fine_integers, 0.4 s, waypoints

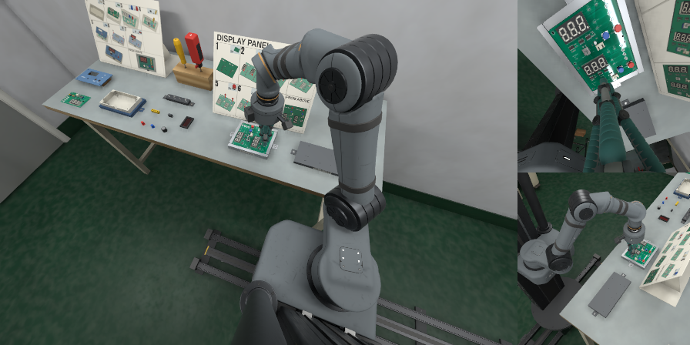R 432 315 53, 1 1 -100, 97 25 1, 4. Base. Camera 1 190 635, 44 16 -88, 33 -94 0
43165,31498,5276,19176,24843,141,436,0,0,0

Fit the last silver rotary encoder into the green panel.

43176,31502,4962,19197,24862,104,0,-1,3,0
